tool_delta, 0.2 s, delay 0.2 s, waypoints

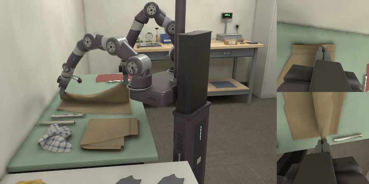R -95 456 1535, -7 99 12, -16 -13 98, 7. L -524 516 1550, -40 85 33, 7 -33 94, 7. Base. Camera 759, -1 32 95, 100 2 0

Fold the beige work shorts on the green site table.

R499463528500500500501 L493477505494499495501 B500500500
